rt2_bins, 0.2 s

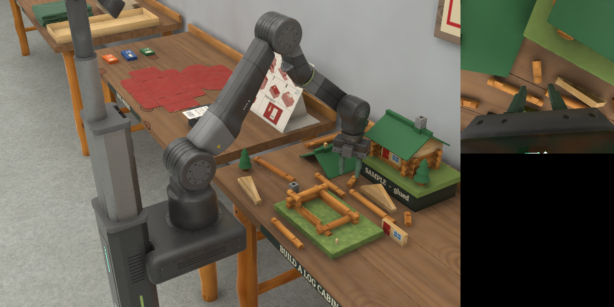R 602 -45 62, 0 0 -100, 52 -85 0, 42. Base. Camera -432 -1228 1036, 39 77 -50, 88 -47 -4

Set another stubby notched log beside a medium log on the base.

0 129 127 116 128 127 126 158 128 128 128
